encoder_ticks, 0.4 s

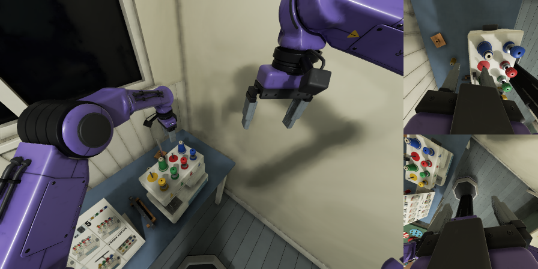R joints 152 41 68 99 7 -133 104, 388 -170 1320, 0 0 -100, 0 -100 0, 94. L joints 129 -7 9 63 19 -78 -18, 622 142 1057, 0 0 -100, -79 -61 0, 50. Torso joints 800. Base. Camera 132 -3 1521, 73 -2 -68, -3 -100 0
3780,2518,2825,3170,2127,530,3233,94,3518,1974,2154,2764,2262,1160,1845,50,800,0,0,2048

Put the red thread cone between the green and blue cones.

3780,2518,2825,3170,2127,530,3233,94,3547,2087,2084,2890,2195,1274,1735,50,800,0,0,2048
